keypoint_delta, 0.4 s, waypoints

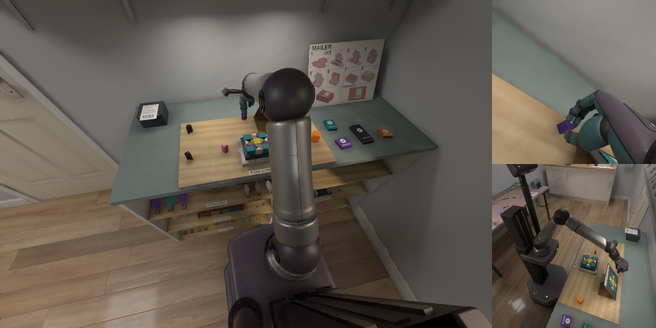R -7 539 709, 0 100 0, -14 0 99, 13, tips 15 33 125, 24 60 125, 6 61 126, -10 40 66, -21 39 59. Base. Head -12 54. Camera 1418, 0 81 58, 100 0 0

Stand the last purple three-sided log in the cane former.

R499494500499501513502501487t500506498i500498500m500498500r500500497l499500499 B500500500
